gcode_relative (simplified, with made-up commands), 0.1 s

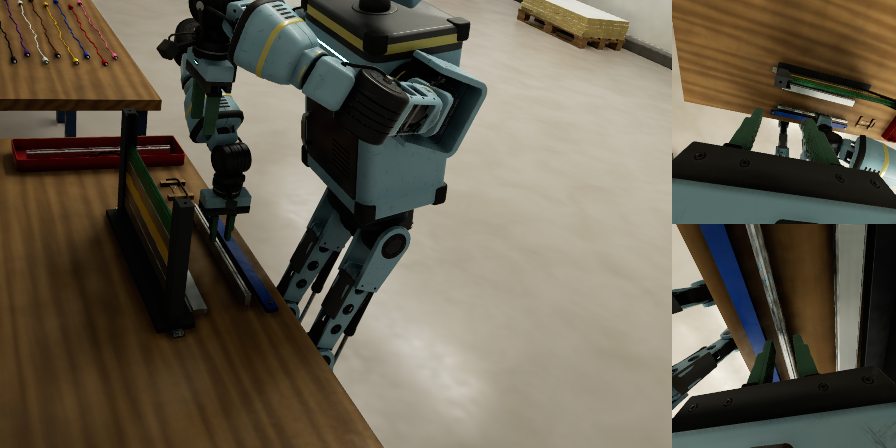R 324 2 63, 0 -1 -100, 100 -1 0, 26. L 477 209 458, 1 -1 -100, 0 -100 1, 58. Base. Camera 889 1297 946, -49 -72 -49, -87 46 20

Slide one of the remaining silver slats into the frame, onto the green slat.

T1 G91 G1 X0.0 Y0.0 Z-11.6
